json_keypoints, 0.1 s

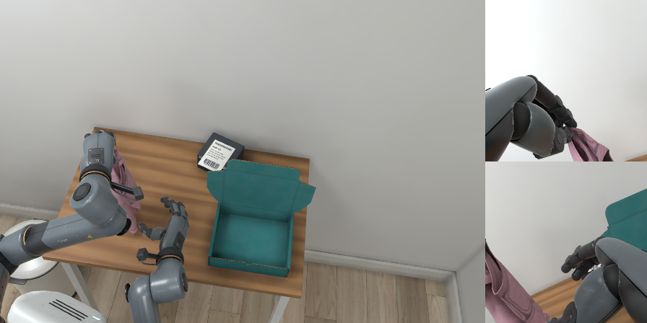R 511 42 227, 49 76 -44, 87 -45 19, 68, tips 17 5 123, 27 89 125, 6 89 125, -16 89 121. L 573 170 382, 57 24 -78, -72 -31 -62, 0, tips 15 -47 120, 24 -57 125, 6 -52 124, -13 -48 121. Base. Camera -51 -246 1323, 58 8 -81, 25 -97 8
{"right": {"points": [452.3, -48.3, 280.0, 472.4, 62.0, 218.9, 548.8, 22.8, 235.8], "thumb": [16.7, 4.5, 123.5], "index": [27.4, 88.5, 124.8], "middle": [5.6, 88.5, 124.7], "ring": [-16.4, 89.2, 121.3]}, "left": {"points": [503.8, 141.9, 476.4, 565.5, 167.3, 376.1, 579.9, 173.4, 388.6], "thumb": [14.9, -47.2, 120.0], "index": [24.4, -56.8, 125.3], "middle": [5.6, -52.2, 123.7], "ring": [-12.7, -48.2, 121.2]}, "base": [0.0, 0.0, 0.000]}

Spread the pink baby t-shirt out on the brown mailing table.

{"right": {"points": [452.4, -48.5, 280.0, 472.4, 61.9, 218.9, 548.7, 22.7, 235.7], "thumb": [16.8, 4.3, 123.5], "index": [27.1, 89.1, 124.8], "ring": [-16.1, 89.4, 121.3]}, "left": {"points": [508.4, 132.7, 477.1, 567.4, 163.7, 376.8, 581.3, 171.0, 389.3], "thumb": [20.0, -64.7, 111.1], "index": [22.5, -38.0, 117.2], "middle": [5.6, -46.7, 121.1]}}
